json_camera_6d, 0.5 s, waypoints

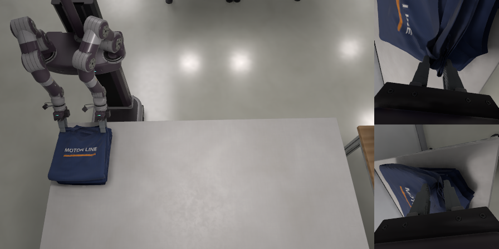R -711 23 1811, 0 88 47, 0 -47 88, 30. L -479 25 1802, 1 90 44, 1 -44 90, 30. Base. Camera 1732, -1 -43 -90
{"right": {"position": [-0.711, 0.023, 1.811], "rotation": [-1.000, 0.001, -0.001, -0.002, -0.470, 0.883], "gripper": 0.030}, "left": {"position": [-0.479, 0.025, 1.802], "rotation": [-1.000, 0.004, 0.009, 0.006, -0.440, 0.898], "gripper": 0.030}, "base": [0.000, 0.000, 0.000]}

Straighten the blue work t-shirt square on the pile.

{"right": {"position": [-0.713, -0.035, 1.836], "rotation": [-1.000, 0.005, 0.002, -0.002, -0.697, 0.717], "gripper": 0.030}, "left": {"position": [-0.479, -0.032, 1.829], "rotation": [-1.000, 0.005, 0.007, 0.002, -0.677, 0.736], "gripper": 0.030}, "base": [0.000, 0.000, 0.000]}
